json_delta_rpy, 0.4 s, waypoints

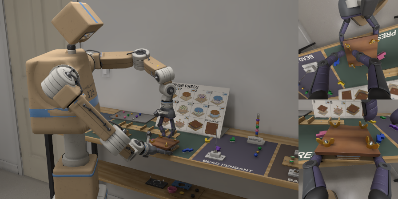R 405 133 11, 54 76 -37, 81 -58 -1, 118, tips 0 -68 146, 0 67 147. L 441 108 104, -1 0 -100, -71 70 0, 18, tips 0 18 146, 0 -17 147. Base. Camera 336 -1414 692, 1 97 -26, 100 -1 -1

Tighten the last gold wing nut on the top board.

{"right": {"position": {"x": 0.9, "y": 0.3, "z": -0.1}, "rotation": {"roll": -0.5, "pitch": 0.0, "yaw": -0.6}, "grip": 0.81, "thumb": {"thumb_x": 0.0, "thumb_y": 21.6, "thumb_z": 3.3}, "index": {"index_x": 0.0, "index_y": -33.8, "index_z": 2.9}}, "left": {"position": {"x": 0.3, "y": -3.4, "z": -22.5}, "rotation": {"roll": 0.0, "pitch": 0.1, "yaw": 4.0}, "index": {"index_x": 0.0, "index_y": -0.4, "index_z": -0.1}}, "base": {"forward": 0.4, "left": 0.3, "turn_left": 0.0}}
